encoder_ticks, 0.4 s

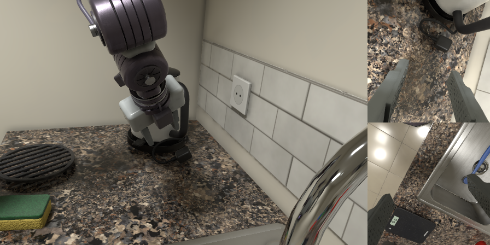R joints 136 3 -101 88 -84 46 173, 446 11 302, 0 0 -100, 0 100 0, 104. L joints -26 135 -7 117 -68 -2 98, 326 611 139, -13 59 -80, 55 71 44, 53. Torso joints 737. Camera 613 101 409, -39 84 -38, 89 45 7
3594,2086,896,3054,1095,2570,4016,104,1758,3583,1963,3374,1271,2021,3167,53,737

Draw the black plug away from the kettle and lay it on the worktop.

3594,2086,896,3055,1095,2570,4016,104,1596,3534,1948,3306,1306,1818,3095,53,737
